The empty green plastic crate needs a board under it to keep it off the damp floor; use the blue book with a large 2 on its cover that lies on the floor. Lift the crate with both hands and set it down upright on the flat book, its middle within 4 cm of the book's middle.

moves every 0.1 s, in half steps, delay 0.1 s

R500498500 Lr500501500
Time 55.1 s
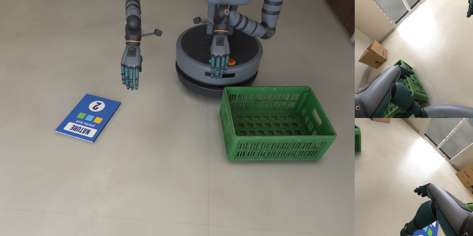C548 R462679469500600500492500400096t515488623i521606624m504606625r487607622l472604602e458619559 L544675483500600500508500600096t515512623i521394624m504394625r487393622l472396602e606653524

R509498496t500506501i500494501m500494500r500494500l500496502 L507498496t500494501i500506501m500506500r500506500l500504502
R524498489499500498500t500511501i500489501m500488500r500488500l500491504 L516498487t500489501i500511501m500512500r500512500l500509504
R544496479498500497500t500511501i500488501m500488500r500488500 L525498476t500489501i500512501m500512500r500512500l500508504
R560494471497500495500t500512500i500488500m500488500r500488500 L535498470t500488500i500512500m500512500r500512500
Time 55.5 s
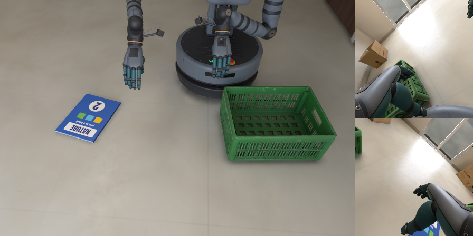C548 R464679468501600500492500400091t515494624i521599625m504601625r488601622l472600604e458620558 L546674481500600500508500600092t515506624i521401625m504399625r488399622l472400604e607653523

R574492464496498493500t500512500i500489500m500488500r500488500l501495503 L544496465t500488500i500511500m500512500r500512500l500505503
R585492459496498491500t500512500i500489500m500488500r500488500l501491503 L552496462498500501500t500488500i500511500m500512500r500512500l500510503
R592492457496500491500t500513500i500489500m500488500r500488500l501486503 L554496462498500504500t500487500i500511500m500512500r500512500l500510503
R592492457495500492500t500511500i500488500m500488500r500488500l500484501 L555496464t500489500i500512500m500512500r500512500l500510501
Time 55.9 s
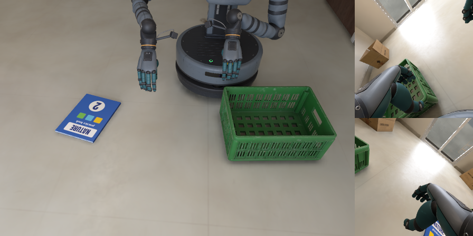C548 R483678459507600497492498400058t515510624i521583626m504584625r488584622l473590609e462629550 L557674472500600500508500600059t515490624i521417626m504417625r488417622l472412610e615652521

R590492456495498492500t500505500i500498500m500497500r500495500l500491500 L557496470499498503500t500490500i500505500m500505500r500505500l500507499e554484491
R590492456495498489500t501509499i500495499m500497499r500495500l500493500 L557496475498498504500t500498500i500506500m500505500r500505500
R590492456495500489500t500499500i500497500m500497500l500499500 L557496477496498505500t500498500i500503500m500503500l500506499
R590492456495500492500t500503500l500498500 L555496481496498505500t500499500m500502500
